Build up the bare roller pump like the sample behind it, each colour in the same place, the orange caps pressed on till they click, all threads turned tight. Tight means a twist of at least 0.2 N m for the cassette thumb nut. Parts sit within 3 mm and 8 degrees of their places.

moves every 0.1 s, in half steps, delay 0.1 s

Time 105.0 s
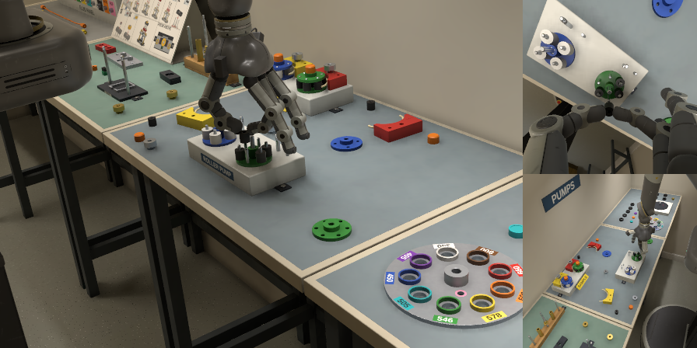C525 R481623551500600500591500458010t500481658i530594676m500515660r470595676e442464565

hold
hold
R502508501
R502516504
R502518504
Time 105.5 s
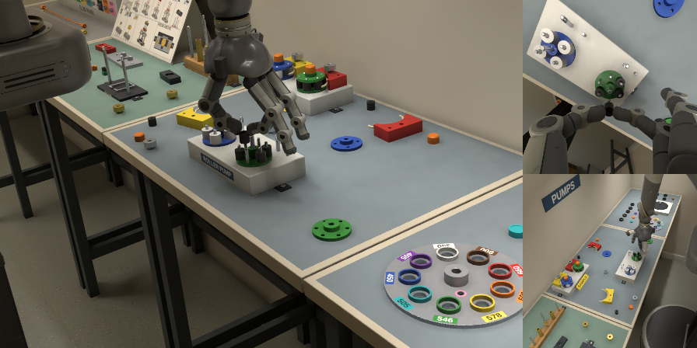C525 R481624551500600500591500458010t500481658i530594676m500515660r470595676e443464565

R500516503
R500514500
R500514500
R500516500
R500518500
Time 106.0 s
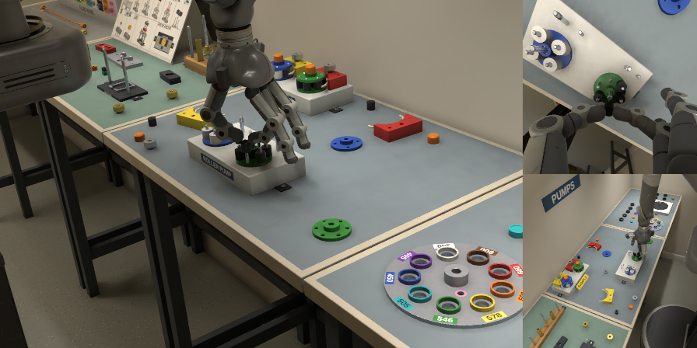C525 R481628552500600500591500458010t500481658i530594676m500515660r470595676e447467565

R500514500
R500510500
hold
hold
Rt500507496m500490495
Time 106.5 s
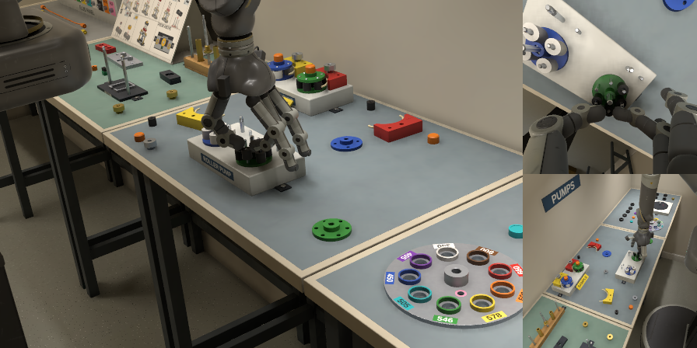C525 R481631552500600500591500458010t500481658i530594676m500515660r470595676e450469565

Rm500489494
Rt500506497m500491496
Rt500502499m500497499
Rt500499500m500501500
Rt500497500m500502500
Rt500496500m500504500
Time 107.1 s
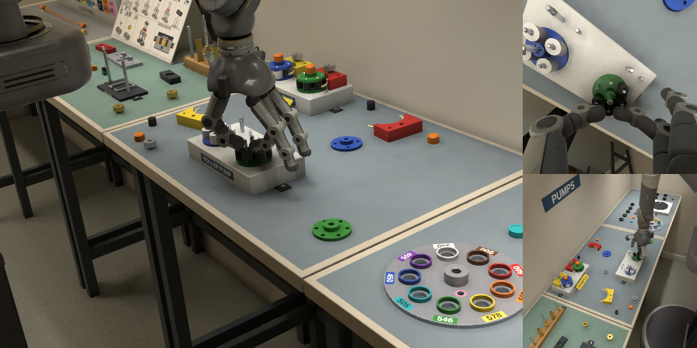C525 R481631552500600500591500458010t500481658i530594676m500515660r470595676e450469565

hold
Rt500497500
Rt500497500m500503500
R500498500t500497501
R500488500
R498476503500502500500m500503501
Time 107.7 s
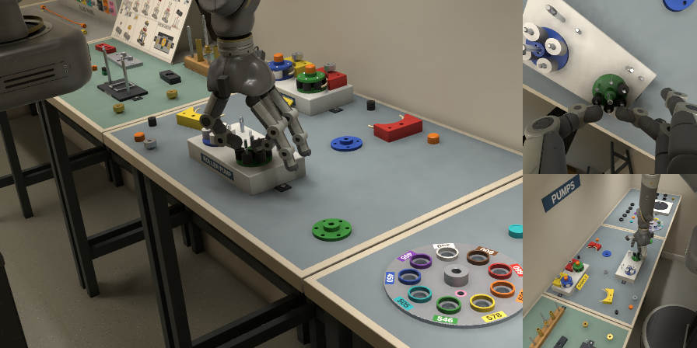C525 R481631552500600500591500458019t500477658i530594676m500519660r470595676e450469565

R487460520500504500500t500501500i500514493m500502500r500514493
R473452540500506500500i500517491m500501500r500517491
R455466569500510500500i500517490r500517490
R438486594499514502500i500516489r500516489
R431498606499514502500i500514489r500513490
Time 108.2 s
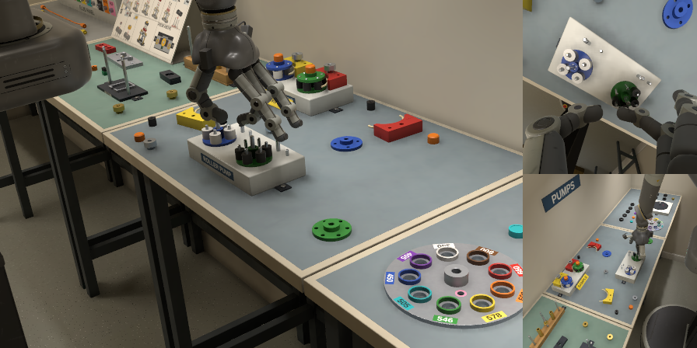C525 R473622563500600500588500452020t500477658i530611667m500521660r470612667e435463569

R428500609500514500500i500511492r500510492e405510555
R427500608500516500500
R424500611500516500500i500503498
R424500614500516500500
R424500614502516501500r500501499
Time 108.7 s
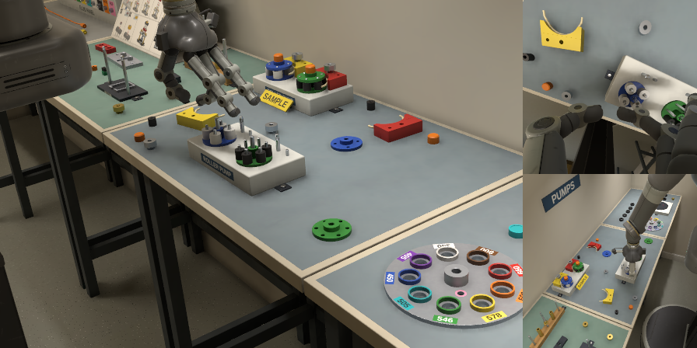C525 R453621593500600499580499440020t500477658i530625657m500521660r470624658e408466583

R426500612502516501500
R426502612502518501500
R427514611503516500500i500501499e416546528
R432530604501514498500e428556532
R446552580500512500500e457562537
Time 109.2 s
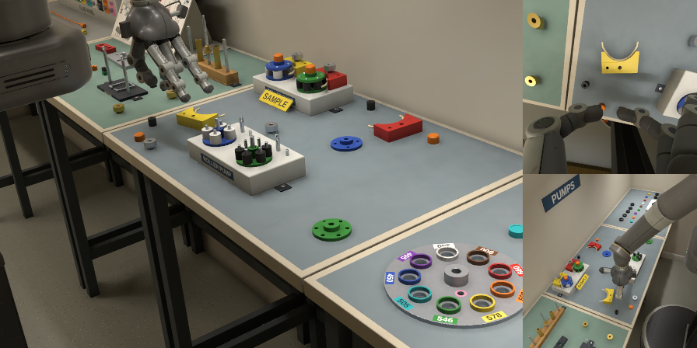C525 R432624624500600500569500428020t500477658i530624658m500521660r470624657e382475591

R465570554502508501500e483564540
R483560527i500502498
R497536510503502500500
R500514500
hold
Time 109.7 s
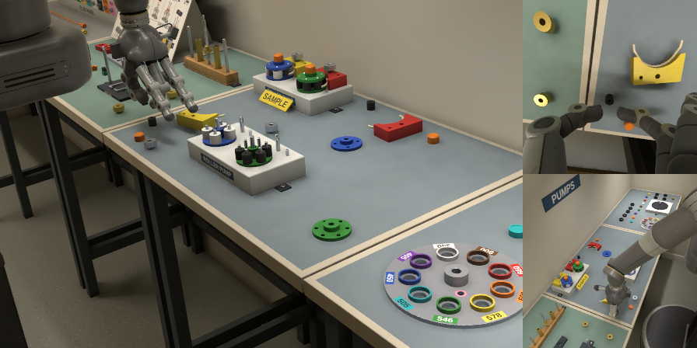C525 R425637635500600499565499424020t500477658i530623659m500521660r470624657e376489600

hold
R501500498
R501502498
R501512498
R501522498
R501528498
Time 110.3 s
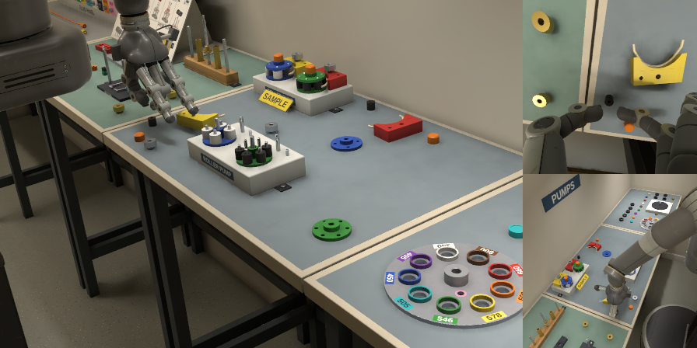C525 R425638634500600500565500424020t500477658i530623659m500521660r470624657e376490600

R500530500
R500524500
R500516500
hold
hold
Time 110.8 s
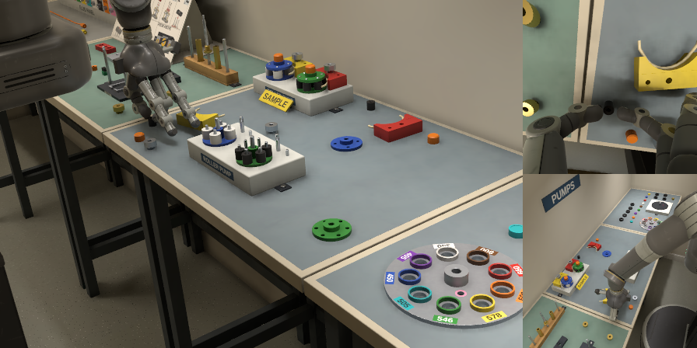C525 R425645635500600500565500424020t500477658i530623659m500521660r470624657e378495603

R501500498t500503500i500502498m500497500
Rt500505500m500495500
Rm500495500
Rt500504500m500495500
Rt500504500m500495500
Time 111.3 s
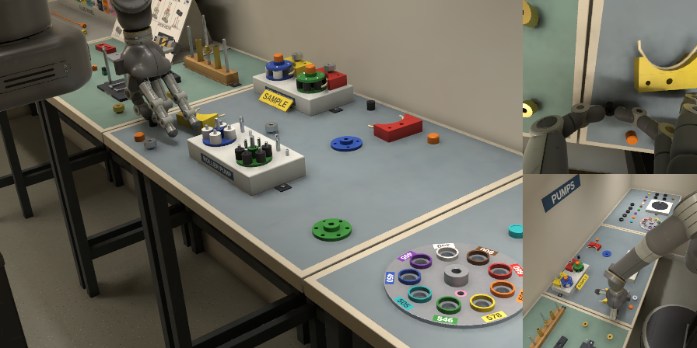C525 R425645634500600500565500424012t500481658i530622660m500517660r470624657e378495603

Rt500501499i500502498m500496498r500499501
Rt500501498i500499500m500495497r500495505
Rt500503498i500498501m500493497r500493506
Ri500499501m500495498r500493506
Ri500501499r500496503
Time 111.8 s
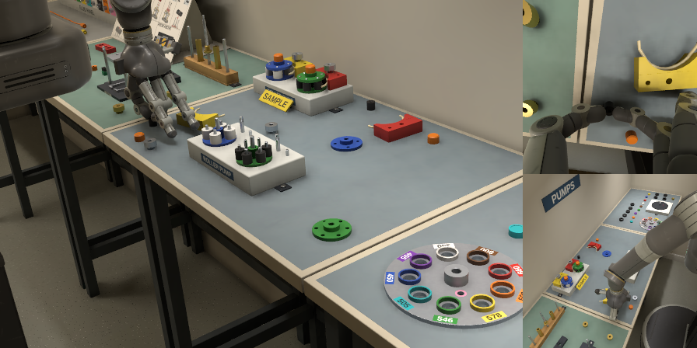C525 R425645634500600500565500424009t500482658i530616664m500514660r470619662e378495603

Ri500502498r500496503
R500500500
R500492500i500498502r500497502
R502480497i500495503r500497502
R511452486500498500500t500504498m500494498r500496502
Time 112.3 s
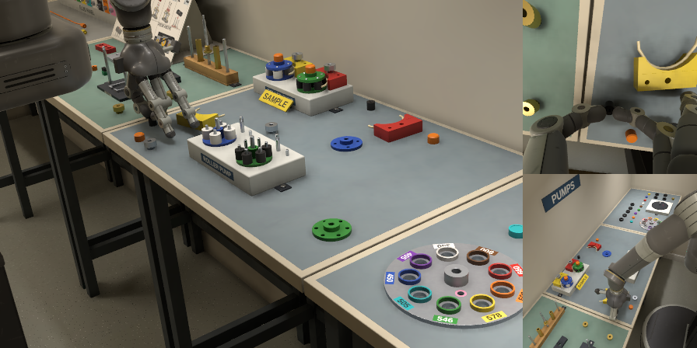C525 R425644634500600500565500424009t500482658i530617663m500514660r470614665e378494603

R524424470500494500500i500497502m500494497r500495503
R544408445500490500500t500505497i500494504m500493497r500495503
R563408425499488502500t500506497i500493504m500492496r500495503
R576426412499486502500i500493505m500491496r500494504e552430452
R579450404499484502500t500507496i500493504m500490495r500494504e560446461
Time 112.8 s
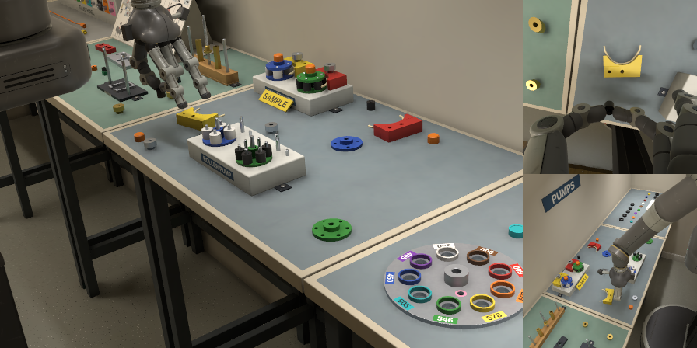C525 R436622621500600501571501430009t500482658i530607670m500514660r470607670e384476592

R582474401497484500500i500494503m500489495r500494503
R583492403498484499500t500508496m500488494r500494503
R582500401498484499500i500495503r500495503
R582500401497484500500i500495502r500495502
R579500402499484502500
